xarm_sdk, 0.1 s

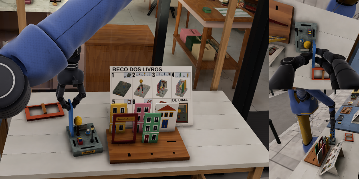R 604 -429 186, 0 2 -100, -13 99 2, 1, tips 0 -14 176, 15 10 178, -15 10 178. Base. Camera -678 -368 993, 84 -23 -49, -21 -97 8
arm.set_servo_cartesian([603.6, -429.5, 186.4, 178.6, 0.4, -172.8])
arm.set_gripper_position(8)
arm.move_thumb(0.0, -13.7, 176.1)
arm.move_index(15.2, 10.2, 177.7)
arm.move_middle(-15.2, 10.2, 177.9)
base.move(0.0, 0.0, 0.0)

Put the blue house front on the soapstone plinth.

arm.set_servo_cartesian([603.3, -429.0, 182.8, 178.6, 0.3, -172.7])
arm.set_gripper_position(0)
arm.move_thumb(0.0, 13.3, 162.0)
arm.move_index(15.2, -11.8, 166.0)
arm.move_middle(-15.2, -11.7, 166.9)
